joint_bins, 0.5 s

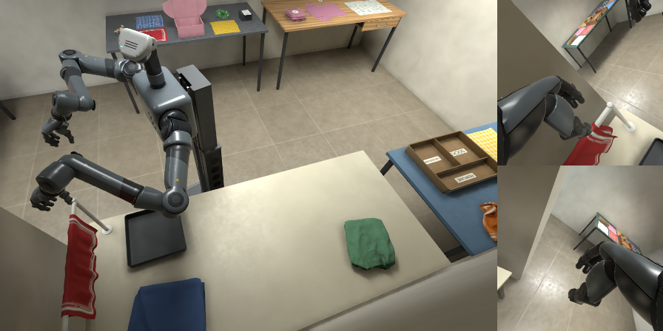R joints 81 62 -65 135 65 -104 108, 493 -86 418, 0 -1 -100, 93 -38 0, 44, tips 17 17 123, 26 77 125, 6 77 124, -15 77 121. L joints 38 69 -17 121 79 -78 14, 559 216 420, 0 0 -100, -81 58 0, 44, tips 17 -17 124, 26 -77 125, 6 -77 125, -15 -77 121. Torso joints 777. Base. Camera 248 934 1252, -35 -47 -81, -83 56 4

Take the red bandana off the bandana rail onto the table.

128 128 128 129 128 128 129 117 128 128 128 128 128 128 128 128 128 128 128 128 127 129 129 129 128 128 128 116 128 128 128 128 128 128 128 128 128 128 128 128 128 172 134 188
